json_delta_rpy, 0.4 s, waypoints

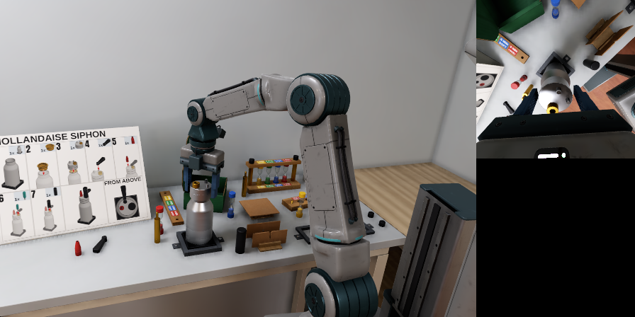R 293 -422 177, 0 0 -100, -83 56 0, 71. Base. Camera 406 579 689, -19 -91 -38, -98 18 7

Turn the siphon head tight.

{"arm": {"position": {"x": -0.5, "y": 0.1, "z": -0.4}, "rotation": {"roll": 0.0, "pitch": 0.0, "yaw": -0.4}, "grip": 0.45}}
